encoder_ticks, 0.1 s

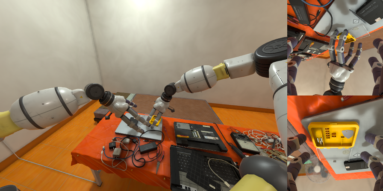R joints -41 136 27 103 -59 37 81, 796 -419 55, 29 24 -93, -64 77 0, 159, tips 30 -91 234, 29 94 234, -29 91 235, -29 -91 235. L joints 97 14 -83 87 -75 55 70, 710 -233 194, 0 -69 -72, 100 -1 0, 202, tips 30 117 235, 29 -117 234, -29 -117 234, -29 117 234. Torso joints 294. Camera 193 -39 633, 81 -38 -44, -42 -91 0
1582,3595,2355,3215,1380,2466,2968,159,30,-91,234,29,94,234,-29,91,235,-29,-91,235,3148,2203,1098,3042,1196,2673,2842,202,30,117,235,29,-117,234,-29,-117,234,-29,117,234,294

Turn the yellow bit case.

1588,3595,2355,3216,1382,2471,2967,155,30,-91,234,29,90,235,-29,91,235,-29,-91,235,3148,2203,1098,3042,1196,2673,2842,201,30,116,235,29,-116,234,-29,-117,234,-29,117,234,294
